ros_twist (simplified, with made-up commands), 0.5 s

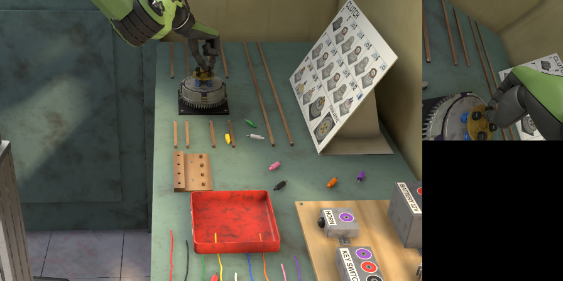R 389 -529 108, -20 -27 -94, 74 -67 4, 0, tips 16 36 123, 16 57 125, 7 44 64, -10 42 57. Base. Camera -1140 -619 814, 85 4 -53, 7 -100 3

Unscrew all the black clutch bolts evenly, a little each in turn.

twist: {linear: {x: 0.000, y: 0.002, z: 0.000}, angular: {x: -0.17, y: 0.12, z: 0.61}}
gripper: {position: 0.000}
thumb: {thumb_x: 0.000, thumb_y: 0.001, thumb_z: 0.000}
index: {index_x: 0.002, index_y: 0.000, index_z: -0.001}
middle: {middle_x: 0.000, middle_y: 0.002, middle_z: -0.002}
ring: {ring_x: 0.000, ring_y: 0.002, ring_z: -0.002}
cmd_vel: {linear: {x: 0.000, y: 0.000}, angular: {z: 0.000}}
